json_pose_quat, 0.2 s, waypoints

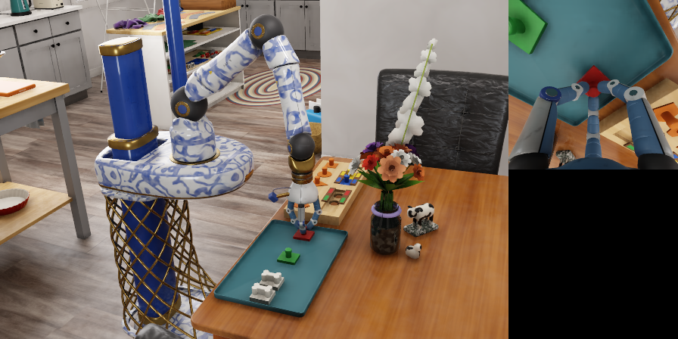R 445 -71 774, 0 1 -100, -22 97 1, 16, tips 0 -16 146, 14 8 146, -13 8 146. Base. Camera 943 -1432 1604, -39 83 -41, 91 40 -6
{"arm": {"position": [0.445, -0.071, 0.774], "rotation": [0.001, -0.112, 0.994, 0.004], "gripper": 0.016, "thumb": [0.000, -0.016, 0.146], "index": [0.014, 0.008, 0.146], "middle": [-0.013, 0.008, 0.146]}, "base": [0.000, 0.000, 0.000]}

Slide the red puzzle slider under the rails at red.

{"arm": {"position": [0.445, -0.069, 0.785], "rotation": [0.001, -0.094, 0.996, 0.004], "gripper": 0.000, "thumb": [0.000, -0.004, 0.140], "index": [0.000, 0.000, 0.137], "middle": [0.002, -0.001, 0.137]}}
